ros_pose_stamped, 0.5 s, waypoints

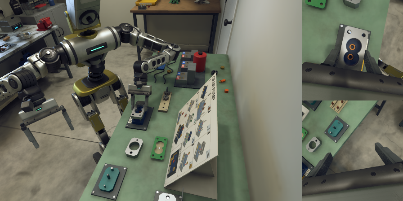R 438 -371 1064, 47 -2 -88, -6 -100 0, 110. L 402 19 917, 29 -40 -87, -81 -58 -1, 58. Base. Camera 998 -364 1558, -60 47 -65, 65 76 -6
right_pose: {position: {x: 0.4382, y: -0.3708, z: 1.0643}, orientation: {x: 0.970, y: -0.028, z: 0.242, w: 0.006}}
right_gripper: {position: 0.1100}
left_pose: {position: {x: 0.4017, y: 0.0190, z: 0.9172}, orientation: {x: 0.860, y: -0.441, z: 0.229, w: 0.114}}
left_gripper: {position: 0.0579}
base: {forward: 0.0000, left: 0.0000, turn_left: 0.000}

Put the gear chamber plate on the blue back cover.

right_pose: {position: {x: 0.4382, y: -0.3707, z: 1.0644}, orientation: {x: 0.970, y: -0.028, z: 0.242, w: 0.006}}
left_pose: {position: {x: 0.4014, y: 0.0193, z: 0.9047}, orientation: {x: 0.860, y: -0.442, z: 0.230, w: 0.115}}
left_gripper: {position: 0.0487}
base: {forward: 0.0002, left: 0.0001, turn_left: 0.000}
